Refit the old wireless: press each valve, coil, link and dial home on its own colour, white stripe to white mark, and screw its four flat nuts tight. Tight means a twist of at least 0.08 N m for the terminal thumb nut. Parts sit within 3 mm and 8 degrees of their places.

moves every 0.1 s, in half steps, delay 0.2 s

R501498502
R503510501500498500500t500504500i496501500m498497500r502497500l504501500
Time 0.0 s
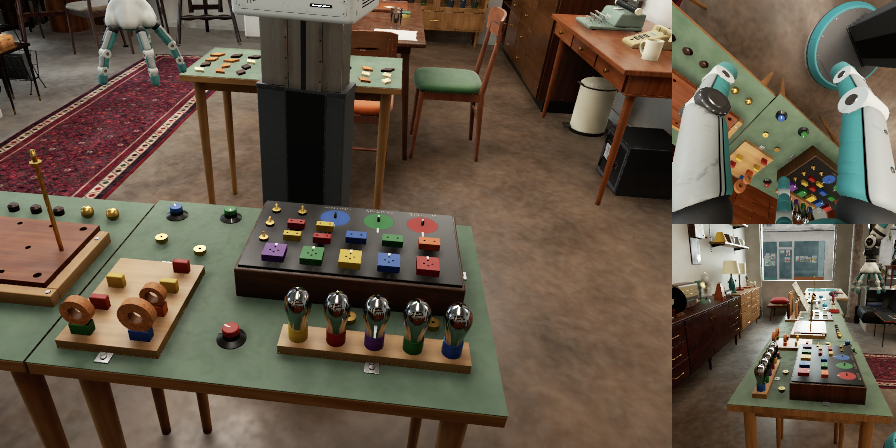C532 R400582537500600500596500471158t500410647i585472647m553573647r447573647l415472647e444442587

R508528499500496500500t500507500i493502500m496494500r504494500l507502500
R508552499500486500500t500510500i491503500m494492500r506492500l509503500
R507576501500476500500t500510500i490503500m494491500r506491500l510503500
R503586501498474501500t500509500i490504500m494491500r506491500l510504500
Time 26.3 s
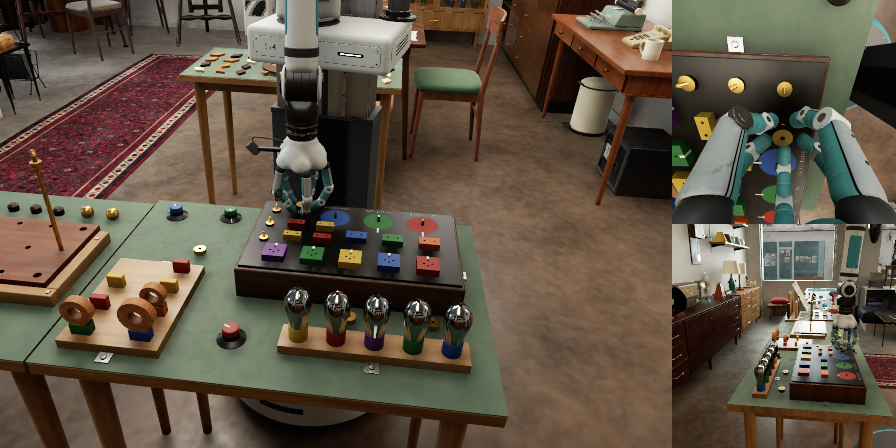C532 R491635486500600500576500565033t500475647i524492647m514520647r486520647l477493647e491472503

hold
Rt500501500i499501500m499499500r500499500l502500500
R499498503500502500500t500505500i496502500m497496500r502496500l505501500
R498498501500508500500t500508500i492503500m495494500r505494500l508502500
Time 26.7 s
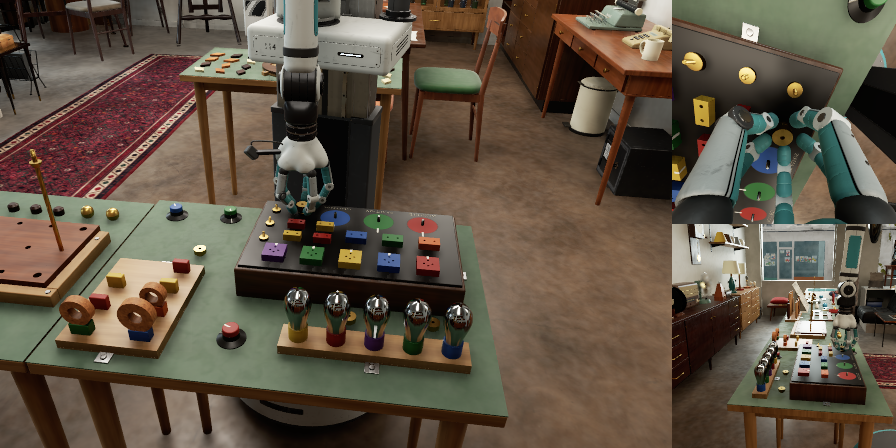C532 R491635486500600500572500569033t500475647i523492647m514520647r486520647l477493647e491472504

R498498501498524501500t500510500i490503500m494492500r506492500l505502500
R499500503498542501500t500505500i494502500m497496500r503496500l501500500
R500500504500566500500t500499499m500500499r500500499l500500499
R499500503500588500500t500507496i492503495m495493495r505492495l511503495
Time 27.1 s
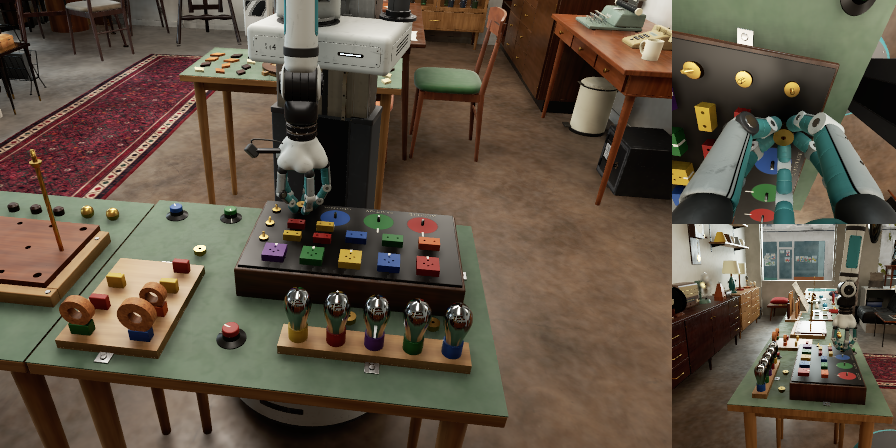C532 R491635486500600500583500556021t500482648i517494648m511515648r489516648l481494648e491472504

R499500503500602500500t500514492i483506489m489485489r511484489l521507489
R499500503500604500500t500519489i477508483m485479484r516478483l527508483
R499498503500604500500t500518490r515478484
R499498503500604500500i478507485l525508484
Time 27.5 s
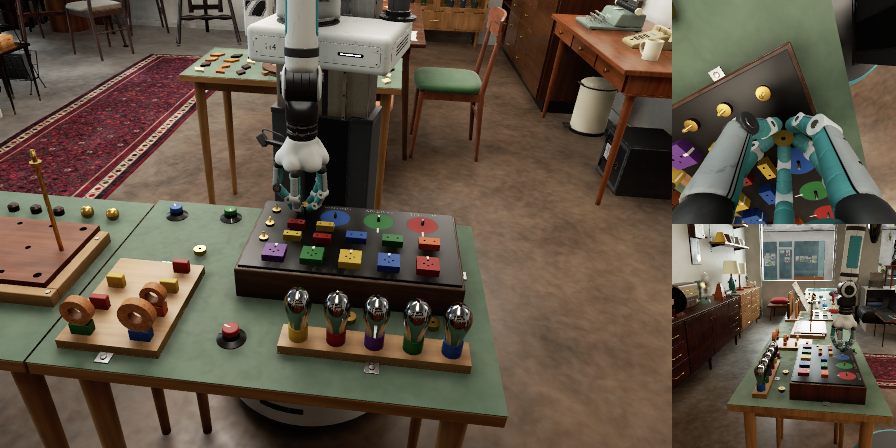C532 R491635486500600500599500488019t500483646i515495646m510514646r490515647l482495647e491472503

R499498503500604500500m485481485r514478484
R497498503500604500500
R497498503500604500500
R497498503499604498500
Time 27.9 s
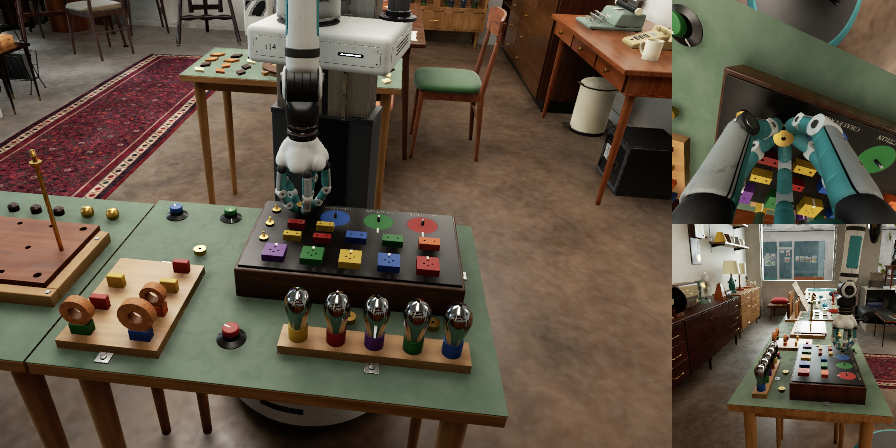C532 R491635486500600500562500422019t500484646i515495646m510514646r490516647l483495647e491472503

R497498503499604498500
R497498503500604500500
R497498503500604500500
R497498503500604500500
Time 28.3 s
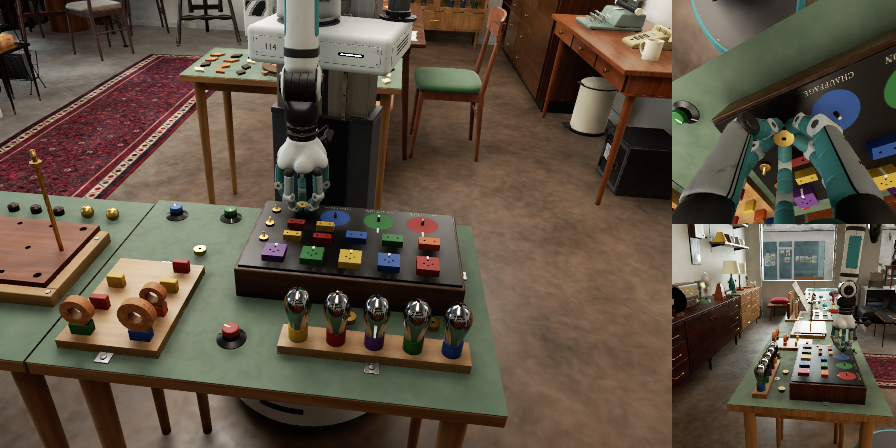C532 R491635486500600500490500401019t500484646i516495646m511514646r490516647l483495647e491472503

R495498504500604500500r512477484
R495498504500604500500
R495498504500604500500
R496498506500604500500i478508485m483482485
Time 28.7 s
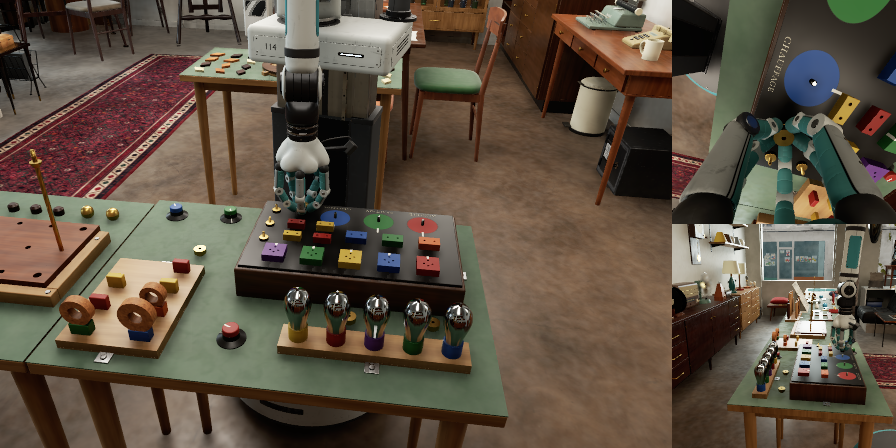C532 R491635485500600500423500436019t500483646i516495646m511513646r491515646l483495647e491472503

R496498506500604500500
R496498506500604500500
R496498506500604500500
R498498505500604500500
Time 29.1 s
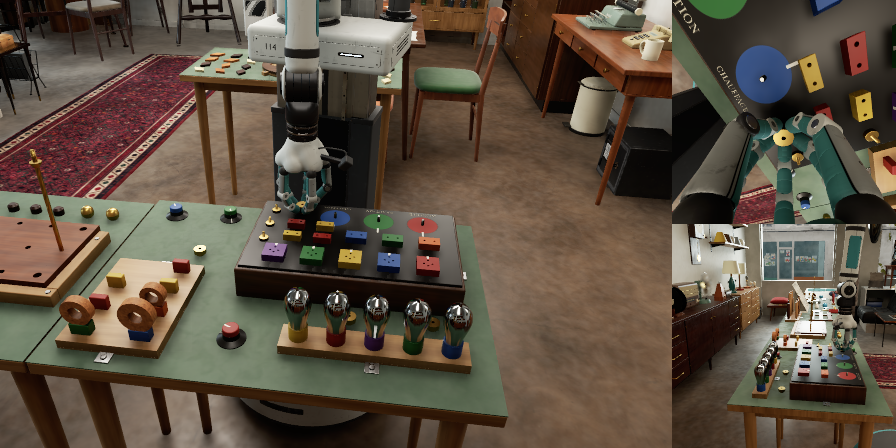C532 R491635485500600500400500509018t500483647i516495646m510514646r490515646l483494647e491472503

R498498505500604500500
R498498505500604500500
R499498507500604500500
R499498507500602500500
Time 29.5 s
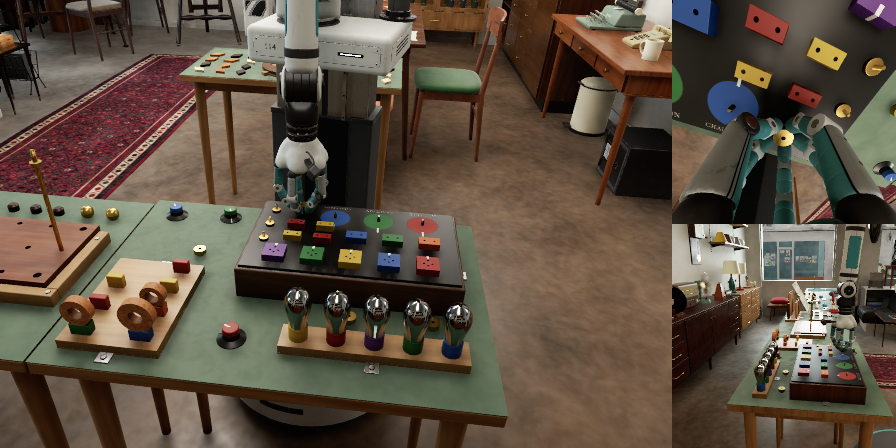C532 R491635485500600500435500576018t500483647i516495646m510514646r490515646l483494647e491472503

R498498505500570500500
R498498505500528500500
hold
hold
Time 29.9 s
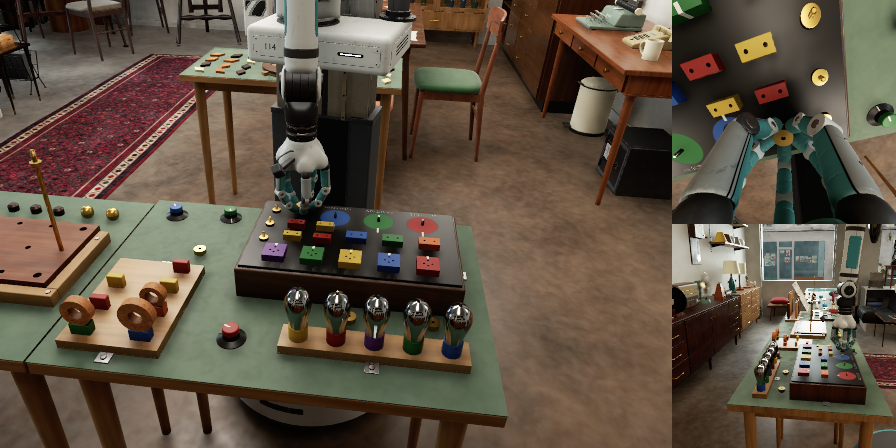C532 R491635485500600499481500598018t500483647i516495646m510514646r490515646l483494647e491472503

Rt500511494i486505492m490489492r508486492l515506492
R498498505502496499500t500502499i497501499m498498499r501497499l503501499
R500498504502494499500t500499500i501500500m500501500r500501500l499500500
R500498504500490500500r500501500
R500500504500478500500t500500499i500500499m500501499r500501499l500500499
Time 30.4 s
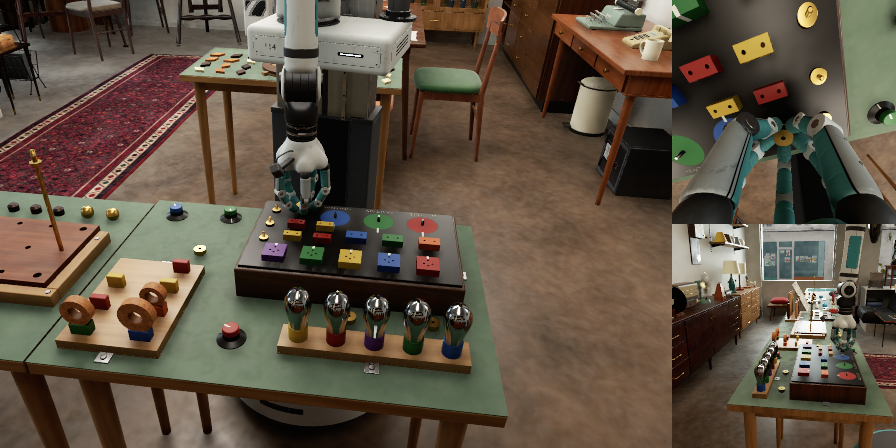C532 R491635485500600500479500598020t500482647i516495647m510514647r489515647l482493648e491472503

R500500504500460500500t500500499i500500499m500501499l499500499
R500498504500432500500t500497499i503499499m502503499r498503499l496499499
R498498505500408500500t500494499i506498499m504505500r497504500l494499499
R499498503500396500500i506497500l496499500
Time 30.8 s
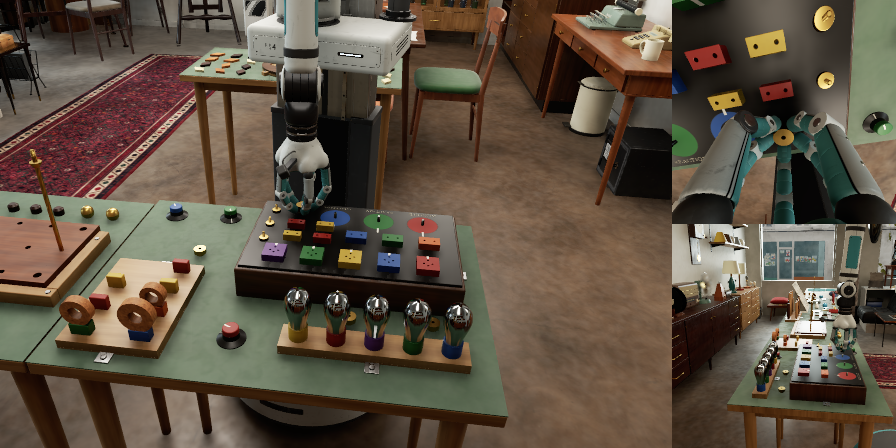C532 R491635486500600500458500591023t500480647i519495647m511516646r489516646l481493647e491472503

R498498501500394500500t500497500i504498500m502502501l498500500
R498498501500394500500i501499500
R498498501500394500500i499500500
R499498503499394498500t500501500
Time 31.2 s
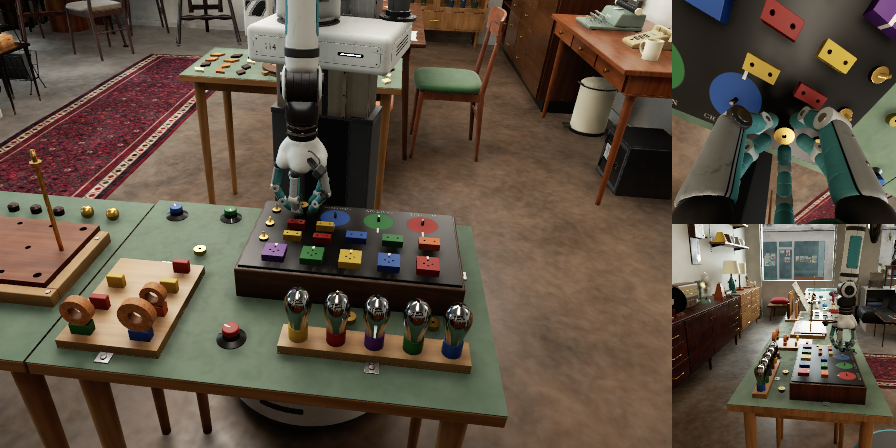C532 R491635486500600500407500536034t500475646i524492646m514520646r486520646l477492646e491472503

R499498503499394498500
R499500503500390500500
R498500501500392500500
R498498501500394500500
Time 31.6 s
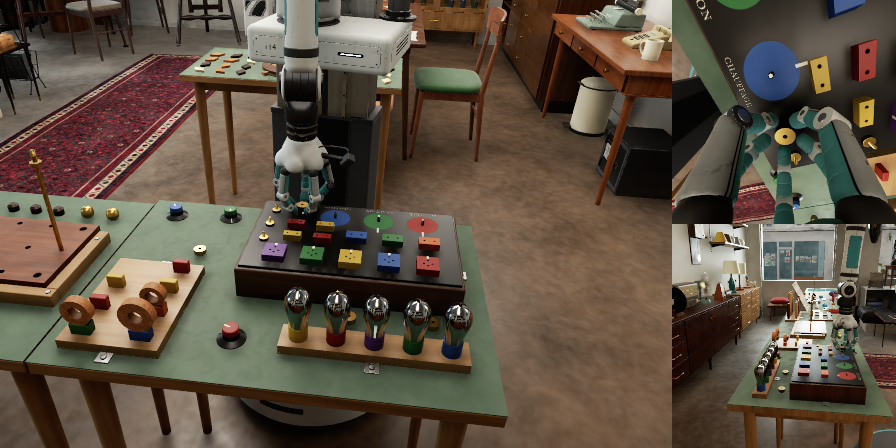C532 R491635486500600500409500458033t500475646i523492646m514520647r486520647l476492646e491472503

R499498503500394500500
R499498503500394500500
R499498503500394500500
R499498503500394500500
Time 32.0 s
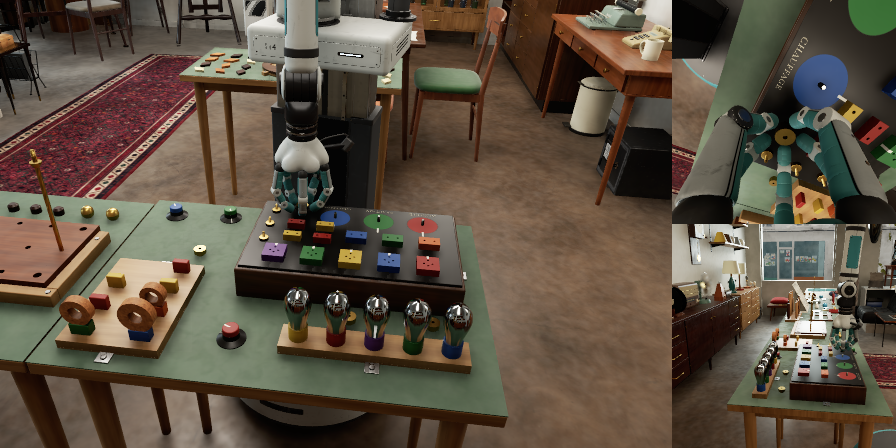C532 R491635486500600500466500406033t500476646i523492646m514520647r486520647l476492646e491472503

R499498503500394500500
R499498503500394500500
R498498501500394500500
R498498501500394500500
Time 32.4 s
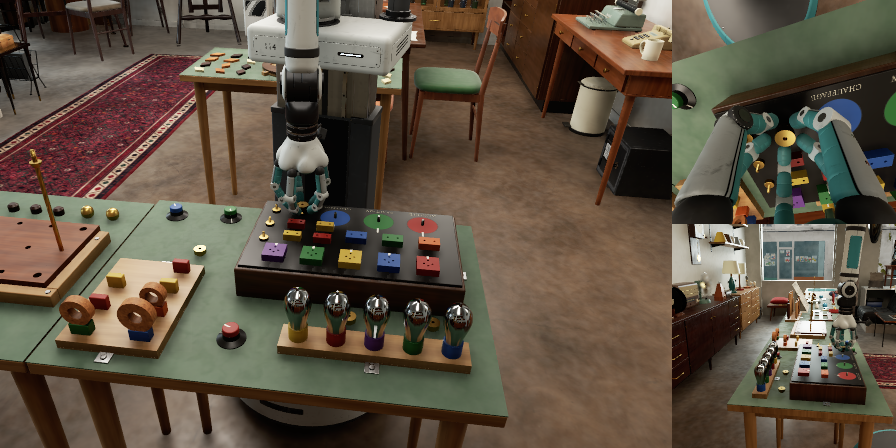C532 R491635486500600500544500410033t500476646i523492646m514520647r486520647l476492646e491472503

R499498503500394500500
R499498503500394500500
R499498503500394500500
R499500503500394500500
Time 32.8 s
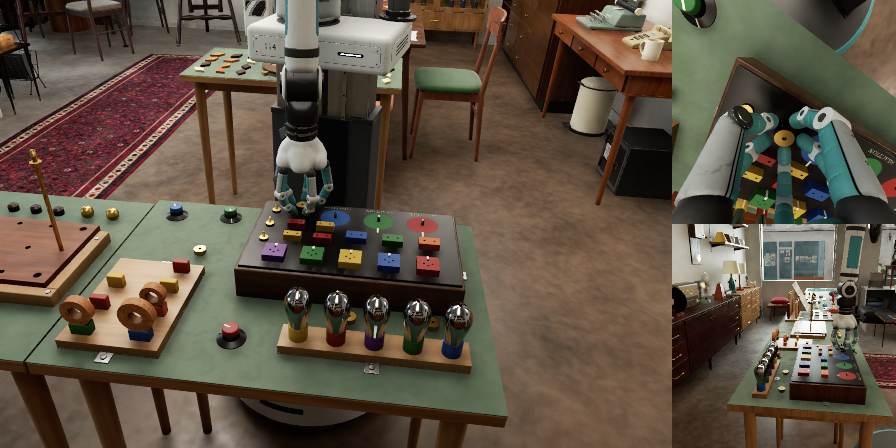C532 R491635486500600500595500468033t500476646i523492646m514520647r486520647l476492646e491472503

R499500503500394500500
R498498501502398499500
R498498501502430499500
R499498503499472498500
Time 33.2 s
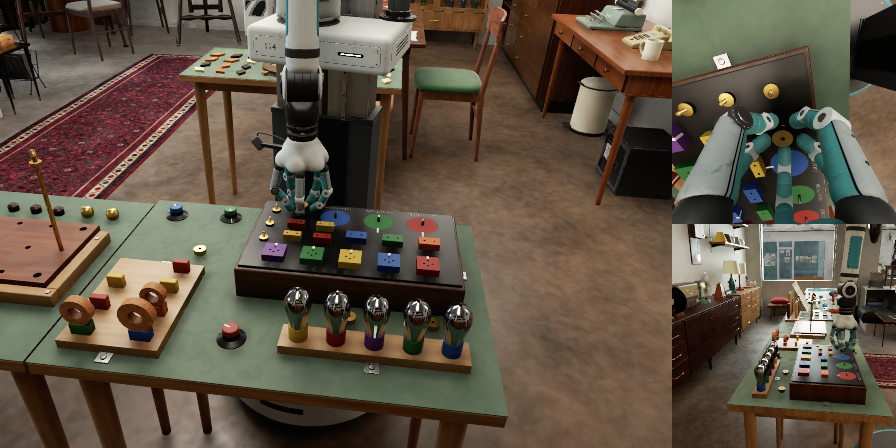C532 R491635486499600500589501545033t500476646i523492646m514520647r486520647l476492646e491472503

R499498503
hold
hold
R499498503500504500500m499499500r500499500
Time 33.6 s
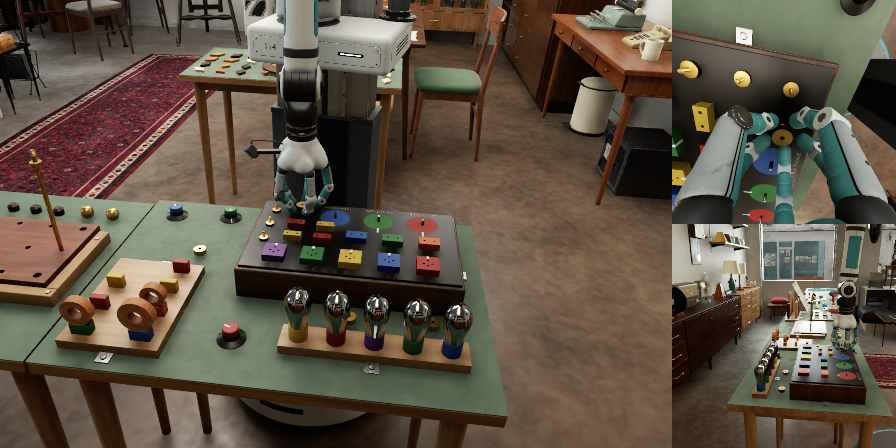C532 R491635486500600500577500563033t500476646i523492646m514520647r486520647l476492646e491472503

R499498503500510500500t500503500i496501500m497496500r502496500l504501500
R499498503500526500500t500507500i493502500m495493500r504493500l507502500
R499500503500546500500t500510500i490503500m497496500r506491500l510503500
R499500503500572500500t500507501i496502500m496495500r503496500l505502500
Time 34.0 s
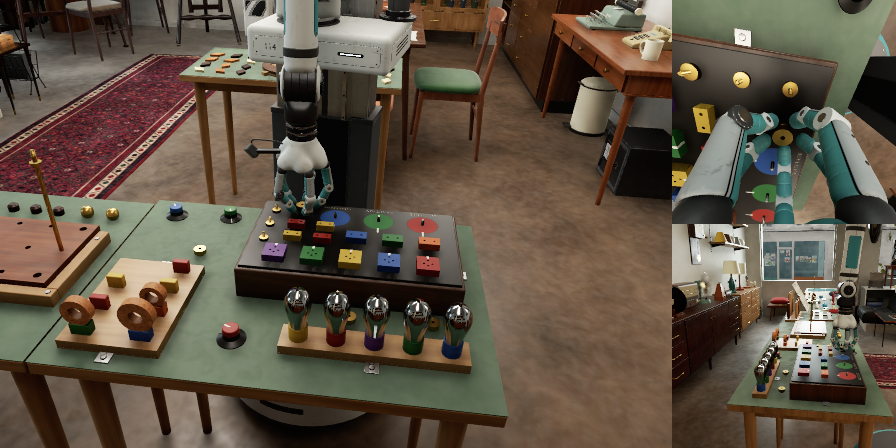C532 R491635486500600500581500559029t500477646i522493646m513518647r487519647l478493647e491472503

R499498503500594500500t500499500i495502500m499499499r500500499l500500499
R499500503500604500500t500506496i492503495m494492495r505491494l509502495
R499500503500606500500t500512492i484505490m489485489r511483489l518505489
R499500503500606500500t500518490i477507484m484479484r516477484l526507484
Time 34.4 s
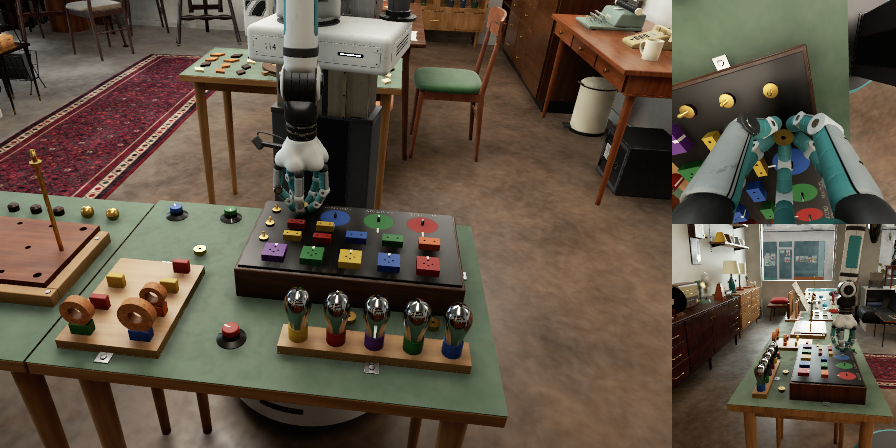C532 R491635486500600500600500504022t500481648i517494647m511515648r489517648l480494647e491472503

R497498503500606500500i478507485r515478484
R497498503500606500500m485481485r514478484l525506485
R497498503500606500500m484481484r513478484l524505485
R497498503500606500500i479508485r512477484l524504485
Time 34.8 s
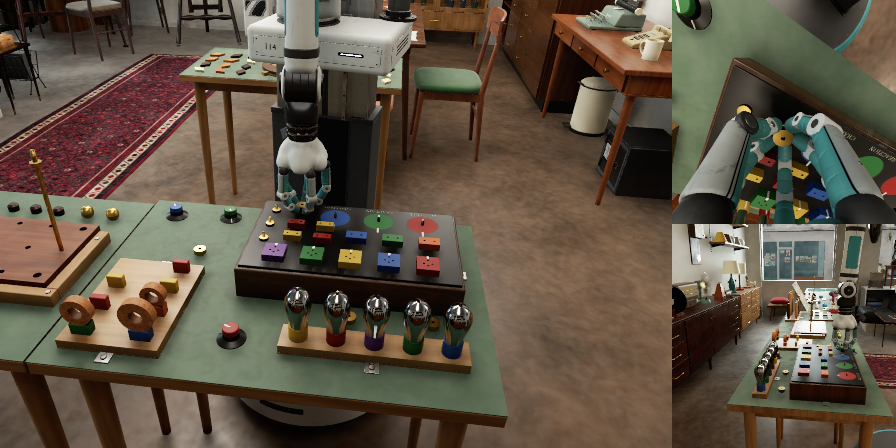C532 R491635486500600500573500432019t500483646i515494646m511513647r491516647l482496646e491472503

R497498503500604500500
R497498503500604500500
R497498503500606500500
R495498504500606500500
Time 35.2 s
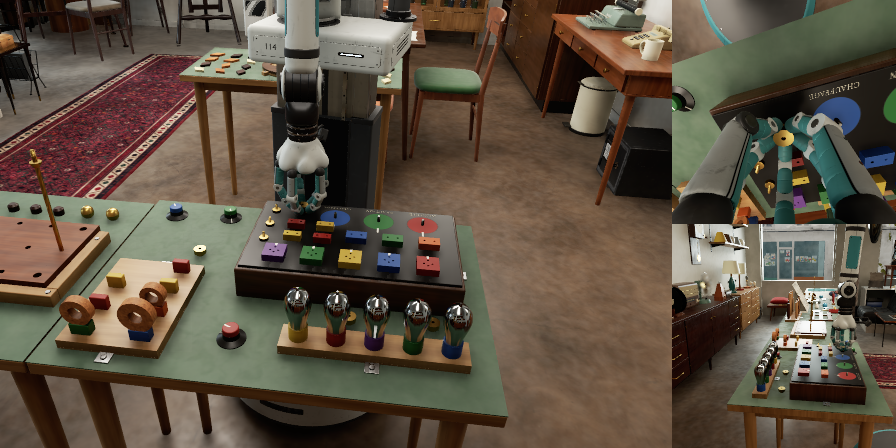C532 R491635486500600500504500400018t500483646i516495646m511513646r491515647l482496646e491472503

R496498506500606500500m483482484l524504485
R496498506502606499500
R496498506502606499500
R496498506500606500500
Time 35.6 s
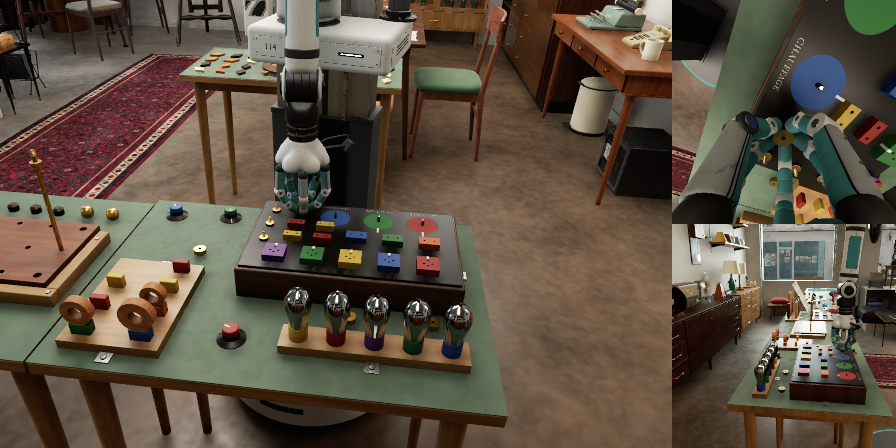C532 R491635485500600499431500427018t500483646i516494646m511513646r491515647l483495646e491472503

R499498507500606500500t500517490i478509485m483483485r511478485l524504486
R499498507500606500500
R499498507500606500500
R499498507500604500500
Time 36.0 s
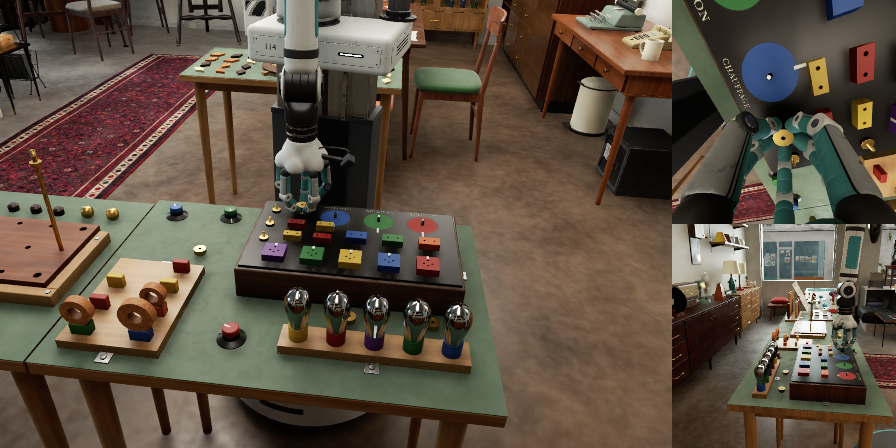C532 R491635485500600500400500498018t500482646i516495646m510513646r490515647l483495646e491472503

R499498507500604500500
R499498507500606500500
R499498507500606500500
R500498504502602499500
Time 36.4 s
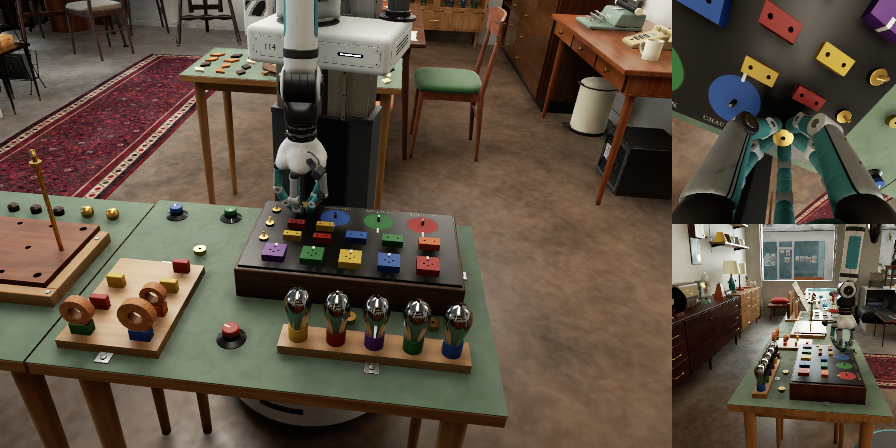C532 R491635485500600499428500569018t500482646i516495646m510513646r490514647l482494646e491472503

R500498504502570499500
R500498504500530500500
hold
hold
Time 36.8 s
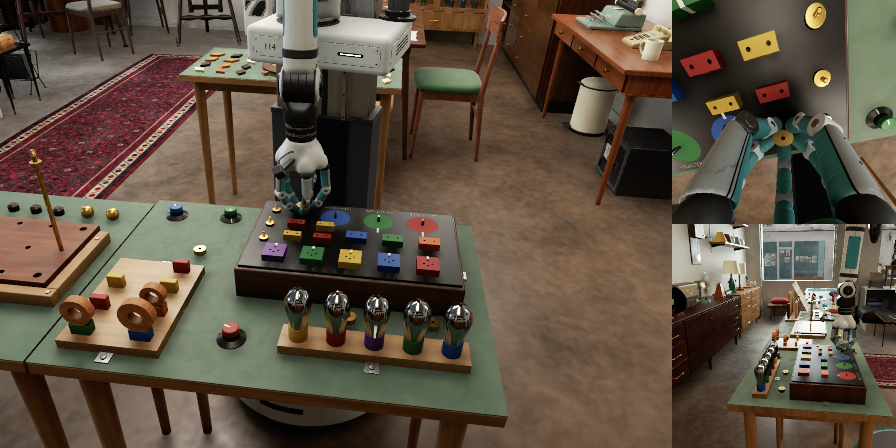C532 R491635486500600500480500598018t500482646i516495646m510513646r490514647l482494647e491472503

R500498504500496500500t500515492i481507488m486485488r510481488l521504488
R500498504500494500500t500506497i492503496m494494496r504492496l509502496
R500498504500494500500t500499500i501500500m501500500r501500500l500501500
R500498504500492500500r500501500l499500500
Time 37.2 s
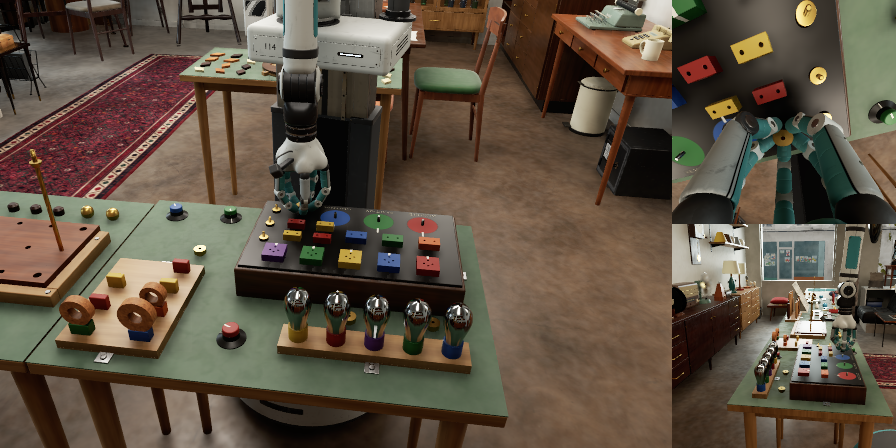C532 R491635486500600500481500598018t500482647i516495646m510513646r490514647l482494647e491472503

R500498504500478500500m500501500
R500498504500460500500t500500499i500500499m500501499r499500499l499500499
R499498503500432500500t500499499i501500499m500502499r498502499l498499499
R499498503500406500500t500495499i504498499m503505499r496505499l495498499
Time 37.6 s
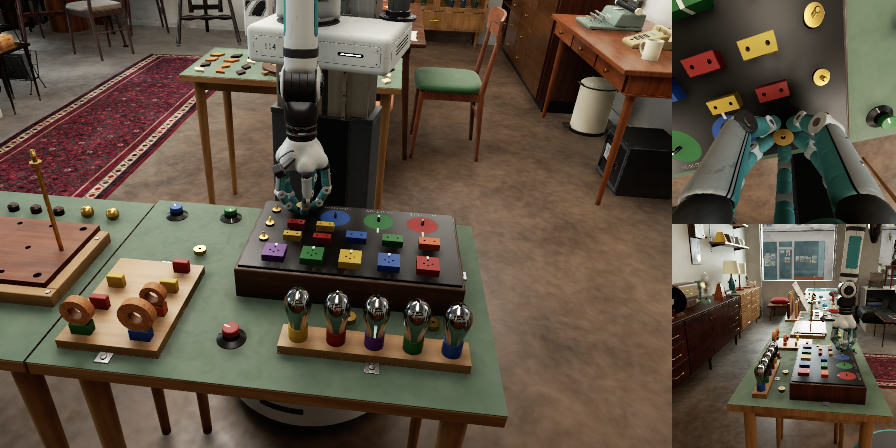C532 R491635486500600500469500595023t500480647i518494647m512515647r489516647l481494647e491472503

R499498503500396500500t500495499i505498499m503505500r497504500l496499500
R499500503500394500500t500496500i505497500
R498500501500392500500t500499501i502499501m501502501
R498498501500392500500
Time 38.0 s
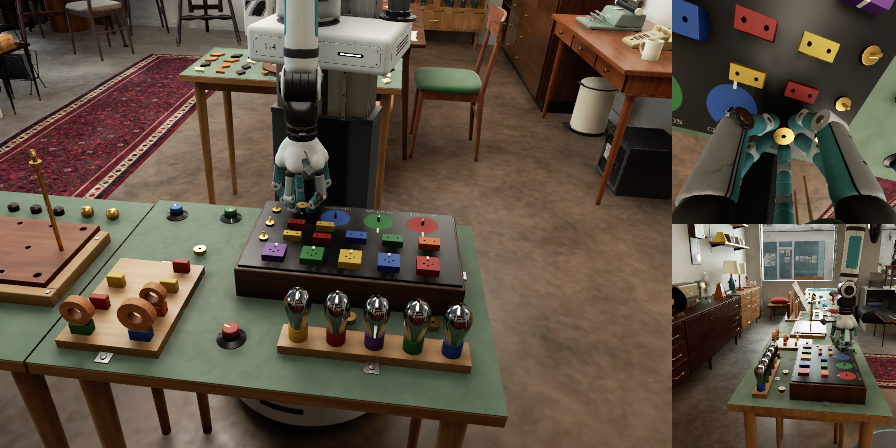C532 R491635486500600500416500554032t500475646i522493646m514519646r486519646l477493646e491472503

R499498503500394500500t500501500
R499498503500394500500
R499498503500394500500
R499498503500394500500
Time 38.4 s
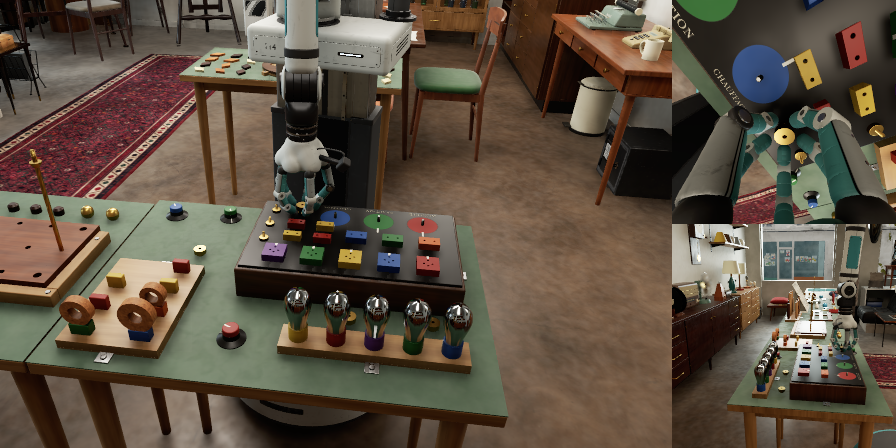C532 R491635486500600500403500476033t500475647i523492647m514520647r486519646l477493646e491472503

R499498503500394500500
R498498501500394500500
R498498501500392500500
R499498503500392500500
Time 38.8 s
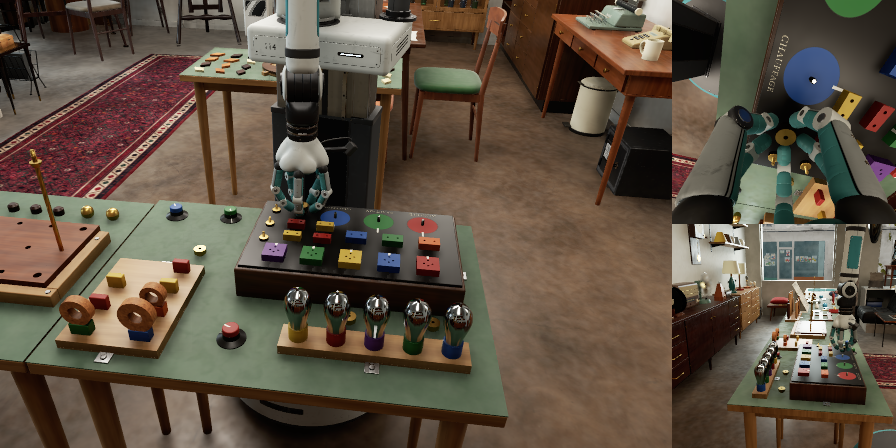C532 R491635486499600500449500414033t500476646i523492647m514520647r486519646l477493646e491472503

R499498503502394499500
R499498503502394499500
R498500501500392500500
R499500503499392498500
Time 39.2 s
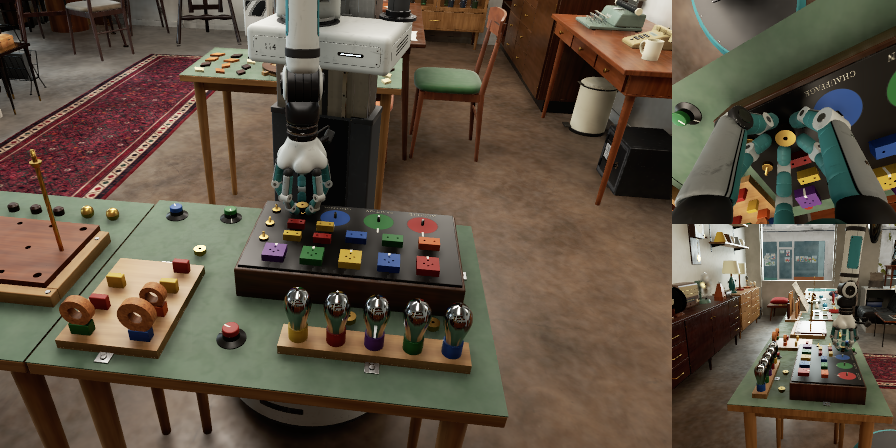C532 R491635486500600500526500403033t500476646i523492647m514520647r486519646l477493646e491472503

R499498503500394500500
R499498503500388500500
R499498503500390500500
R498498501500394500500
